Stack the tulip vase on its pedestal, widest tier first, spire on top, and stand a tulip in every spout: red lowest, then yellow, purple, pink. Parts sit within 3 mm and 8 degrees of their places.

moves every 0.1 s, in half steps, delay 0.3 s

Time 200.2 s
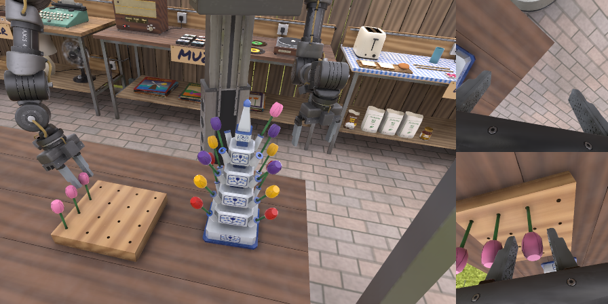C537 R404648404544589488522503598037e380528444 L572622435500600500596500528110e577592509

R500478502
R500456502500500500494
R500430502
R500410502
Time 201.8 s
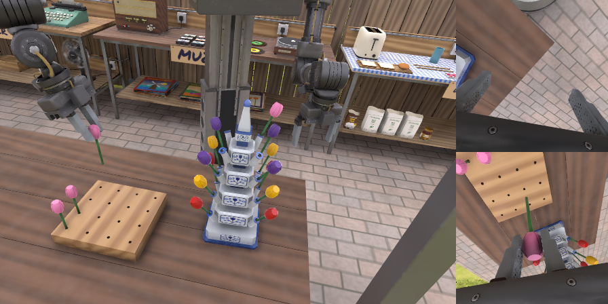C537 R426600395535594504527486595026e375506444 L572622435500600500596500528110e577592509

R607462468517506510500
R609458470515506510500
R608454474513506510500
R608454478509508509500e598472448
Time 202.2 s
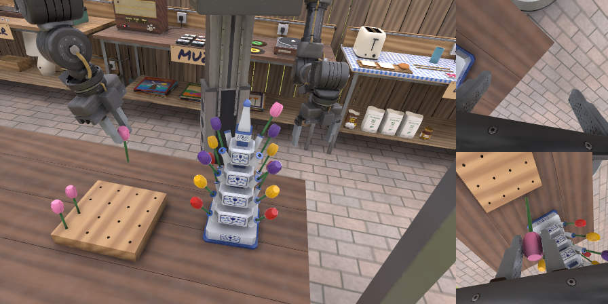C537 R447594387528595516532475591026e392504424 L572622435500600500596500528110e577592509

R609452482507508509500e599462455
R609452484505508509500e600456461
R611452485501508508500e603460469
R611454485499510510500e606456476
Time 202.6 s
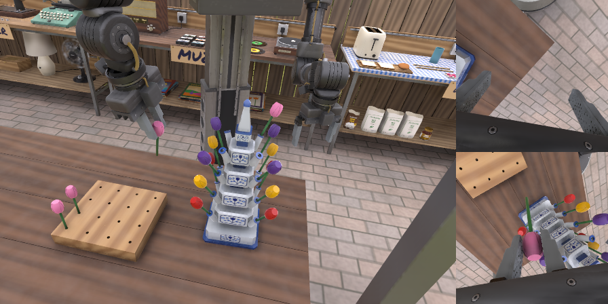C537 R468585381523595522538471588026e412500411 L572623435500600500596500528110e577592509

R611458486497510510500e611462483
R611460485495510509500e612466489
R613464483495510509500e622466496
R612470479494512511500e637468504
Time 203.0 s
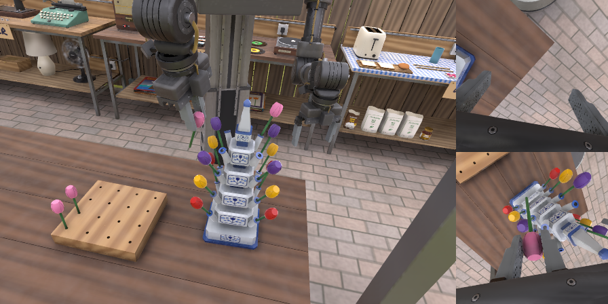C537 R490576378518596522546472585026e432492405 L572623435500600500596500528110e577592509

R614474475492512513500e647480514
R614484475492512513500e658496525
R605500482492512513500
R588516490494510511500
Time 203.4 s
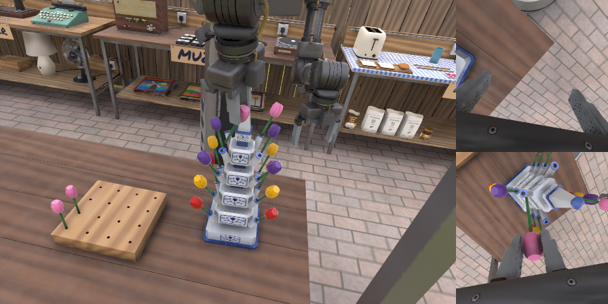C537 R512569374512598518554479582026e457485403 L572622435500600500596500528110e577592509

R554528501495508507500
R517534506
R495526507
R489516505
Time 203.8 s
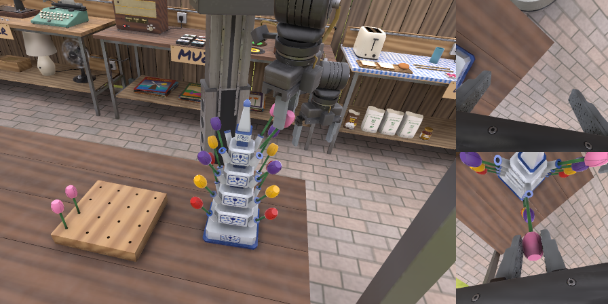C537 R532570370505599513561487578026e487487409 L572623435500600500596500528110e577592509

hold
hold
hold
hold
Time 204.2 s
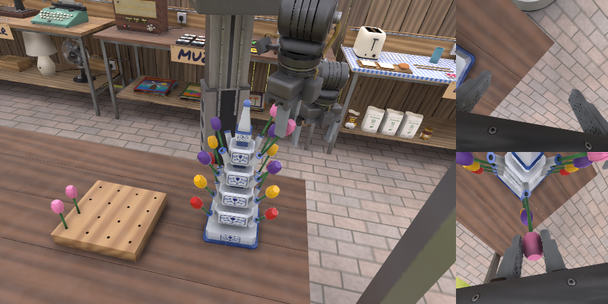C537 R532575372505599512562488577026e489490409 L572622435500600500596500528110e577592509

hold
hold
hold
R498500500
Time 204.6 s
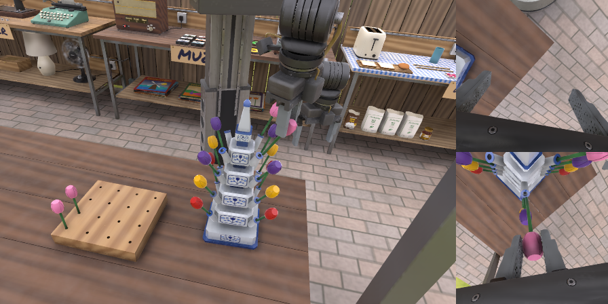C537 R532575372504599512562488577026e488490409 L572623435500600500596500528110e577592509

hold
hold
hold
hold
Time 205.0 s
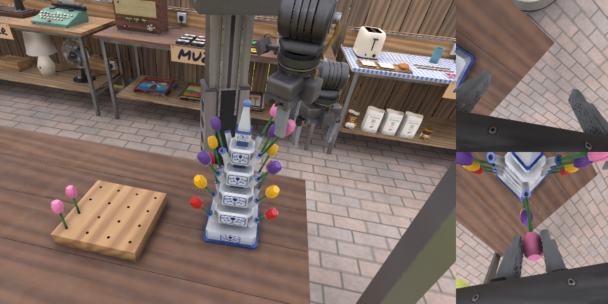C537 R532575372504599512562488577026e488490409 L572622435500600500596500528110e577592509

R498502502
R496504503502502500500
R493506505
R493508505
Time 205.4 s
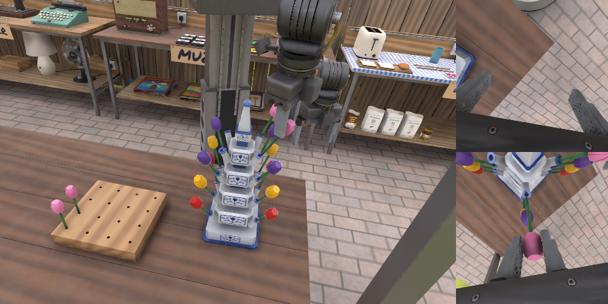C537 R532575372504599512562488577026e488490409 L572622435500600500596500528110e577592509

R495510505
R497512506
R497508504
hold
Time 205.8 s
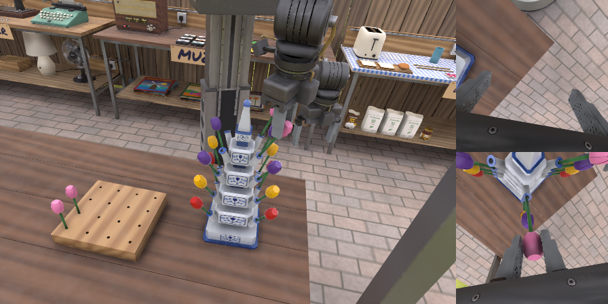C537 R530576372504599513563487577026e486491408 L572622435500600500596500528110e577592509

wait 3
R502500500
hold
R502500502
hold
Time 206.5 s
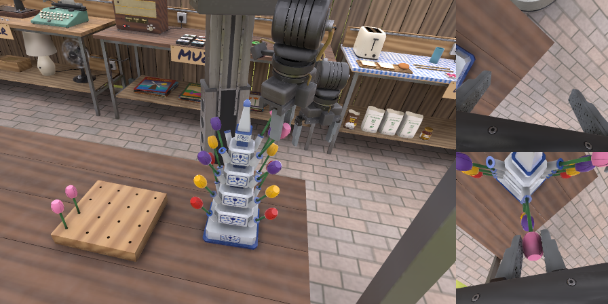C537 R530577373504599513563487577026e485492408 L572622435500600500596500528110e577592509

hold
R498502500
R496512503
R493522509
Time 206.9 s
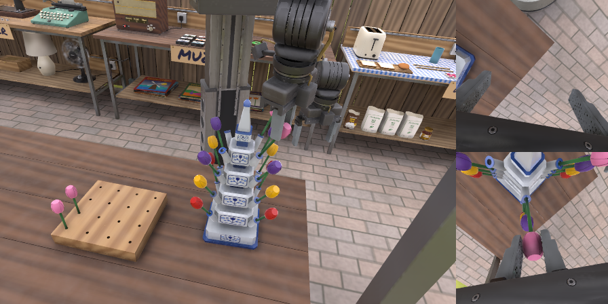C537 R530578373504599513563487577026e485492408 L572622435500600500596500528110e577592509

R490528513
R490528513
R490522511
R495516507500500498517
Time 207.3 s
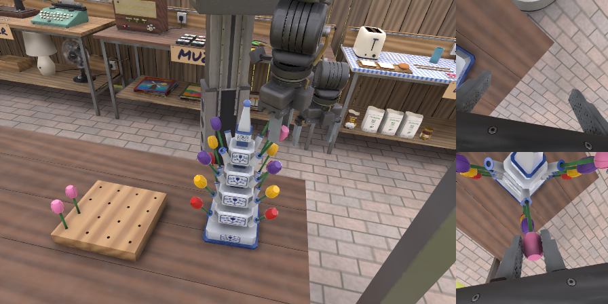C537 R530580374504599513563487577026e484493407 L572623435500600500596500528110e577592509

R497508504
hold
hold
R500494498
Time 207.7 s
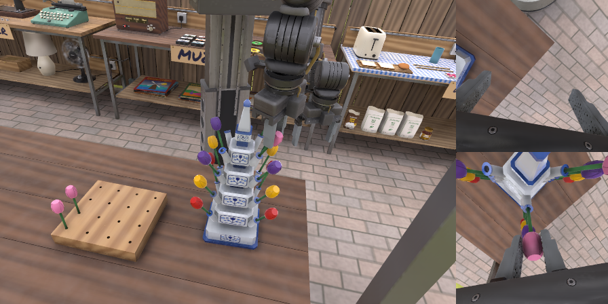C537 R528585376505599513563487577033e480495406 L572622435500600500596500528110e577592509

R501476494
R497456490500498498500
R471454488503492490500
R437468492507488481500
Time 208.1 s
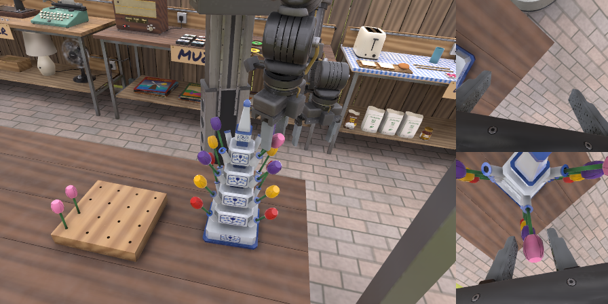C537 R528584376505599513563487577043e480496406 L572622435500600500596500528110e577592509

R407496500508484473500e354494477
R396522506508482471500
R393538512506484471500
R397542513504486472500
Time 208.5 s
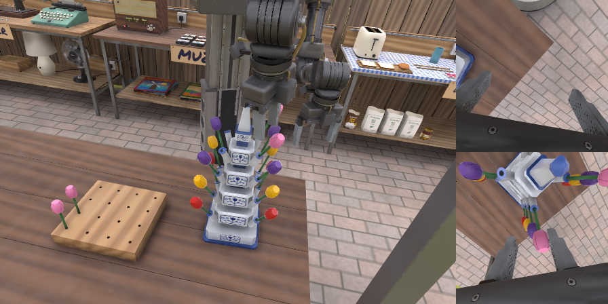C537 R521577374513598516557480580043e471491404 L573623436500600500596500528110e577592509

R401540513501486474500
R403542515499488476500
R401544515497492475500
R397546515493494477500e384532537
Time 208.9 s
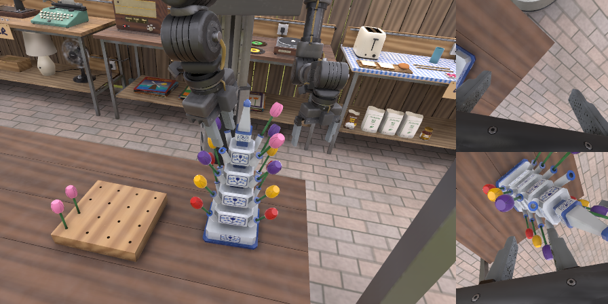C537 R500584376529593521543468585043e441495403 L572622435500600500596500528110e577592509

R397546513491496479500e393528546
R399546515489496478500e399530549
R401548515486498482500e406530554
R401548513484500484500e413526559
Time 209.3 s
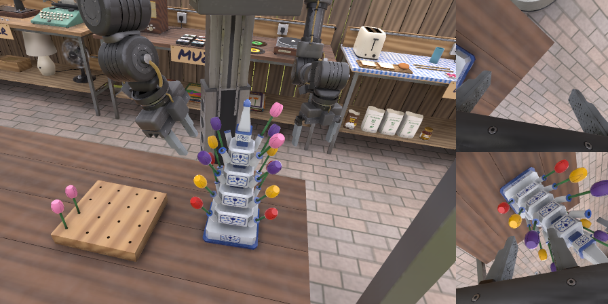C537 R481593379543588520532465588043e417503409 L572622435500600500596500528110e577592509

R401548513482502485500
R399548513480502487500
R397550515479502489500
R397548513479500491500
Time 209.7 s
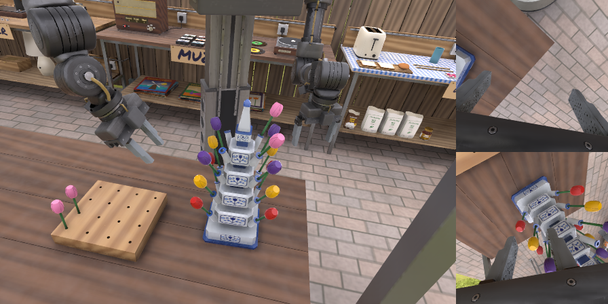C537 R461602382553584512527470591043e399508420 L572622435500600500596500528110e577592509

R397548513481500493500
R399546513480500495500
R397546513482500498500
R397546513482498498500
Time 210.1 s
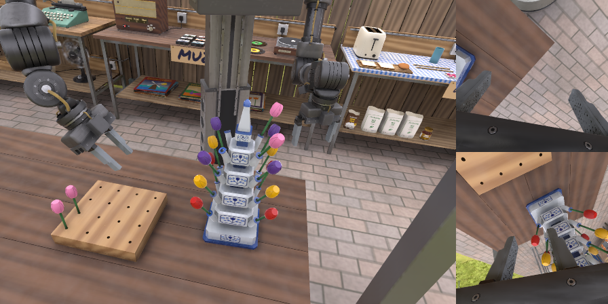C537 R441612385559581500525481595043e386513432 L572622435500600500596500528110e577592509

R395546512482498500500
R397548513484496500500
R406554512486496500500
R420560510488498500500
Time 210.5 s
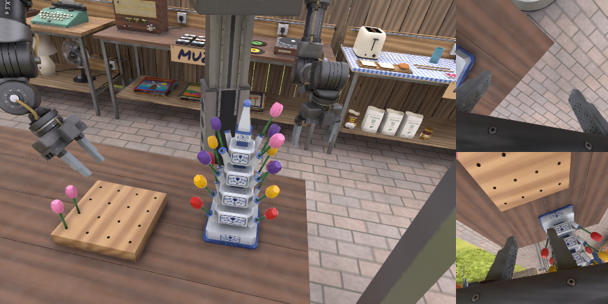C537 R421621388561579491524492597043e379517440 L572622435500600500596500528110e577592509

R447558505490500501500
R473550503
R492530499
R500512500
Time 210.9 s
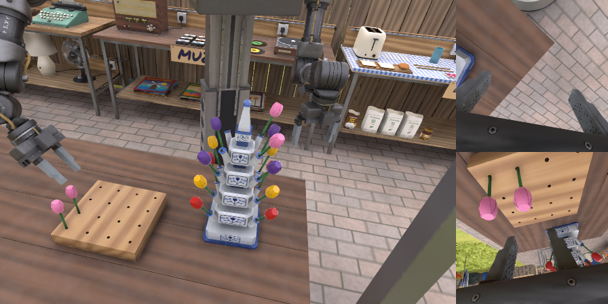C537 R403632390561578485522501598043e379525443 L572622435500600500596500528110e577592509

hold
hold
R500500500
R500514500
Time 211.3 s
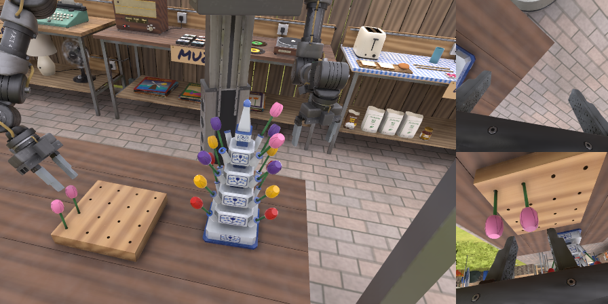C537 R401637390561577484522503597043e382532444 L572622435500600500596500528110e577592509

R502536498
R504552499
R504550497500500502500
R502538500
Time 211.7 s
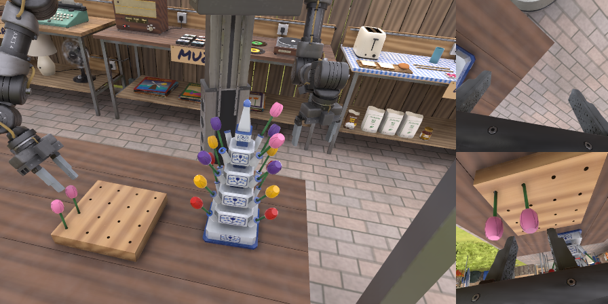C537 R401639390561577484522503597043e382533443 L572622435500600500596500528110e577592509

hold
R498504500500500500500
hold
R500500500500500500479
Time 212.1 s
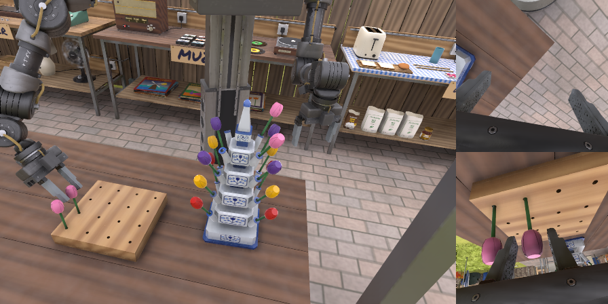C537 R402648390561578484522503597043e388543443 L572623435500600500596500528110e577592509

hold
hold
hold
hold
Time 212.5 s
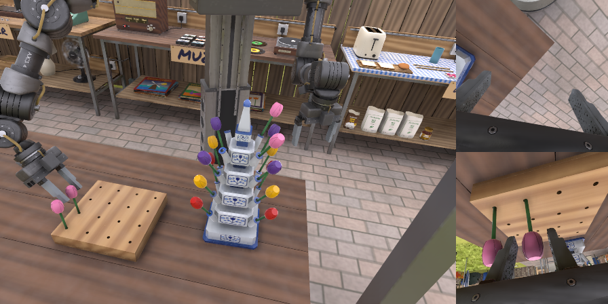C537 R402648390561578484522503597043e389544443 L572622435500600500596500528110e577592509

hold
R500488500
R500468502500500500494
R500442502
R497420504e454410500
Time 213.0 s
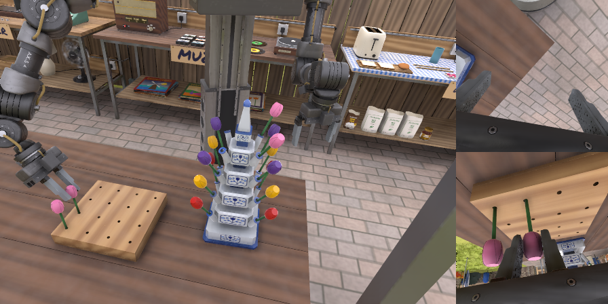C537 R402648390561578484522503597026e389544443 L572622435500600500596500528110e577592509

R499402504e453398506
R503390506500498500500
R513382508498494500500
R527384512498490500500
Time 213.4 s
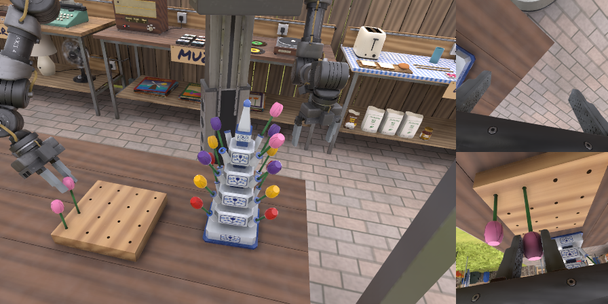C537 R401638390560578484522503597026e382532443 L572623435500600500596500528110e577592509

R546392516494484497500
R570408519490478499500
R590430522488472498500
R604450524488466498500
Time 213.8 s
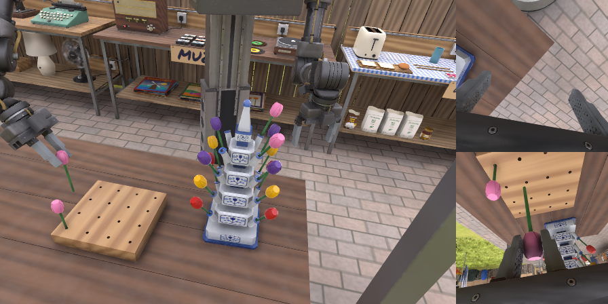C537 R403616391561578484520505598026e373513449 L572623435500600500596500528110e577592509

R611464527488464498500
R615470529488462498500
R615470531490460499500
R613468533492458499500
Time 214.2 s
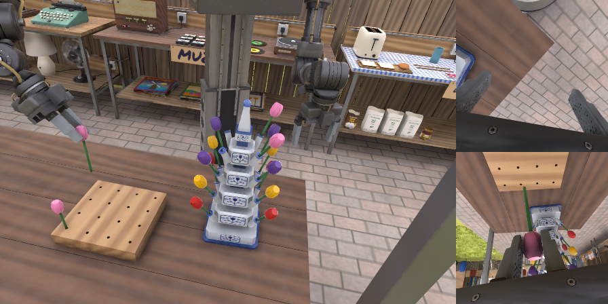C537 R420601396563577489502512599026e369506454 L572622436500600500596500528110e577592509

R610462535494460497500e529490451
R606458536494460497500e533486450
R604454538492460497500e535482448
R602448540490460497500
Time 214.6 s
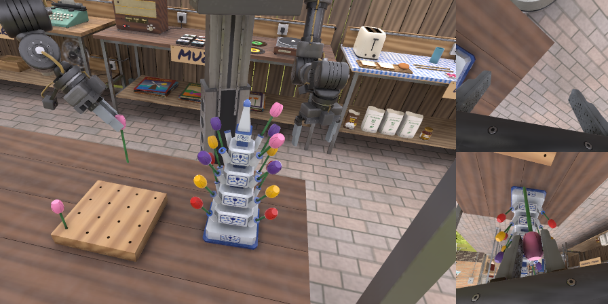C537 R442595402565576501476519595026e372506448 L572622435500600500596500528110e577592509

R599444541488462496500
R598440539484464496500
R596438539480466497500
R594436537474470497500
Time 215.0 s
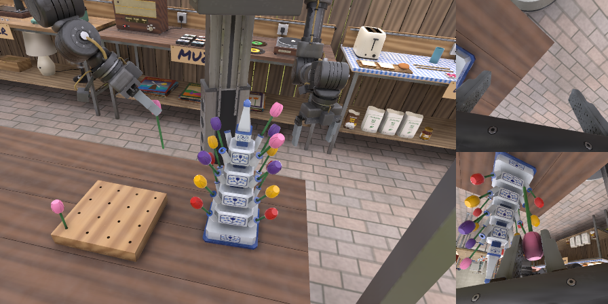C537 R463587409564575515452524584026e379503438 L572622435500600500596500528110e577592509

R593446532474472497500e548474454
R590466524476474495500e557478449
R573492512482480496500
R549516498488490498500
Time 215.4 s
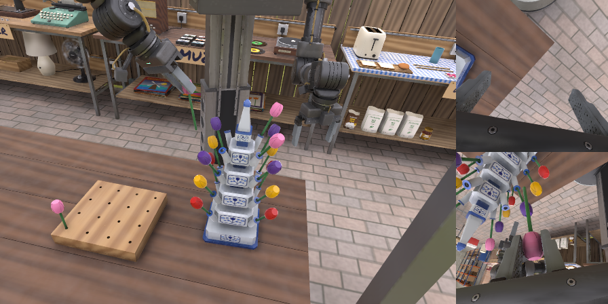C537 R482575416561577519434536567026e386499430 L572622435500600500596500528110e577592509

R523526491
R509518491
R501510496
hold
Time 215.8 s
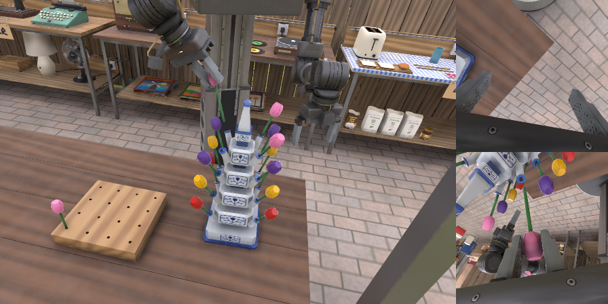C537 R496572419560578517427544552026e397497421 L572623435500600500596500528110e577592509

hold
hold
hold
hold
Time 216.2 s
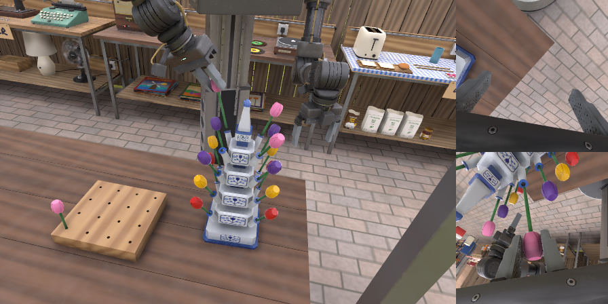C537 R497575418560578517427545552026e398498420 L572622435500600500596500528110e577592509

R500500500
R500504498
R503508496
R504510497
R504510497
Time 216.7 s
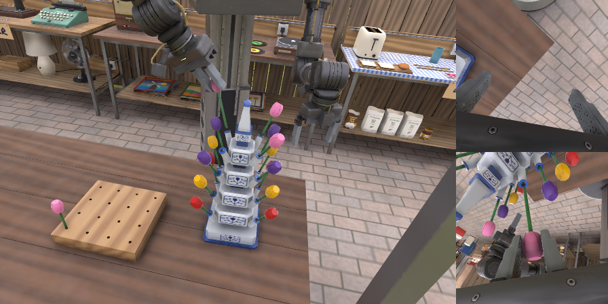C537 R497575417560578517427545552026e398498420 L572622435500600500596500528110e577592509

R503510496
R503510496
hold
hold
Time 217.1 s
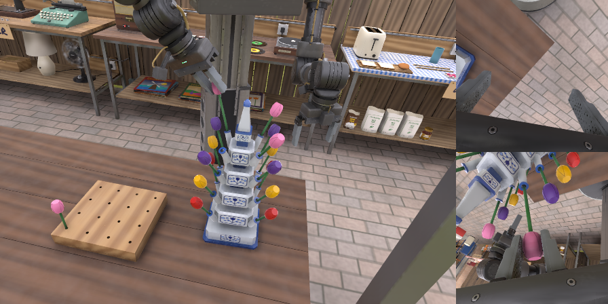C537 R498576417560578517427545552026e399499419 L572622435500600500596500528110e577592509

hold
R504512497
R507524491
R510530487
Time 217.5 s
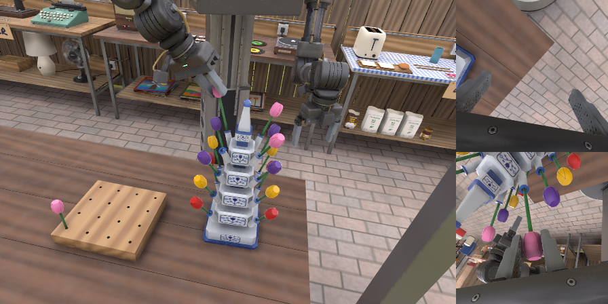C537 R498578416560578517427545552026e400500419 L572622435500600500596500528110e577592509

R510528487
R507522491
R505516495498500500517
R503508496
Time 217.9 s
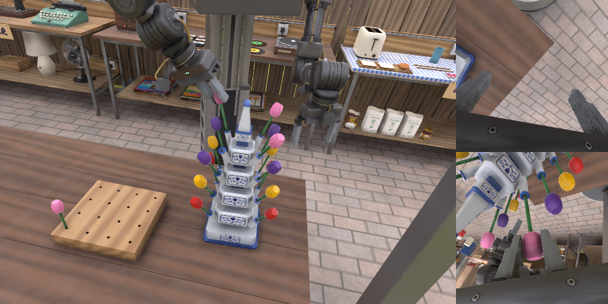C537 R499582414560578517427545552026e401502417 L572622435500600500596500528110e577592509

hold
hold
R498496500
R488478502
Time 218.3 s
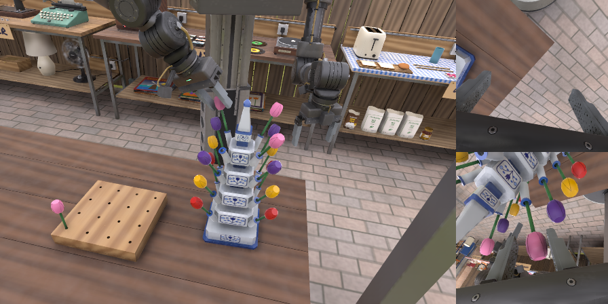C537 R500585413560578516427545551043e403504416 L572622435500600500596500528110e577592509

R472460500502502500500
R445464487506512501500e449472532
R423484472510522503500
R411514454513532506500
R415538444515536506500
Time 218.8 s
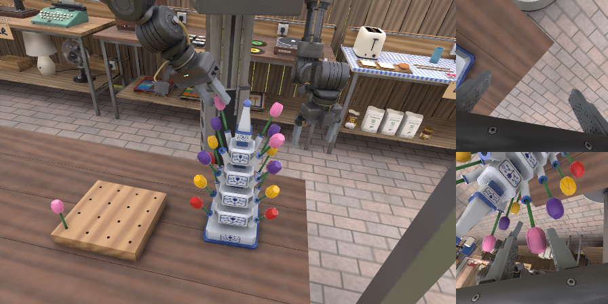C537 R498581413560578516427545552043e400502418 L572623435500600500596500528110e577592509

R417556441515538506500
R419562443513538506500
R416562446513538506500e476516525
R414562452513538506500
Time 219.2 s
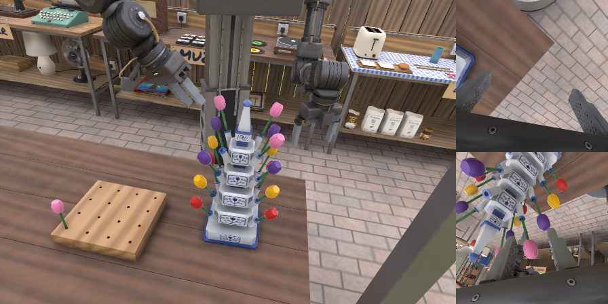C537 R482582406561579511438538568043e390501426 L572622436500600500596500528110e577592509

R409560454513538506500
R407562459511538506500
R404560461511540506500
R404560465511540506500
